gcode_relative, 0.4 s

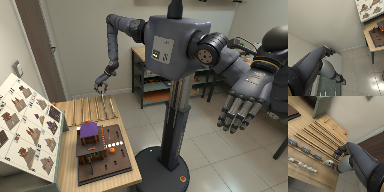R 238 -442 110, 0 0 -100, 92 -40 0, 22, tips 15 28 125, 23 65 126, 6 65 125, -10 40 66, -21 39 60. L 287 426 448, 0 0 -100, -100 0 0, 96, tips 15 12 123, 21 -106 124, 4 -106 125, -13 -107 122, -28 -104 102. Base. Camera 720 514 731, -58 -61 -54, -73 68 3

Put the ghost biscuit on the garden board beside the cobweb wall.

T1 G91 G1 X-1.6 Y-4.2 Z-8.7 A0.0 B0.0 C0.0 S22.2
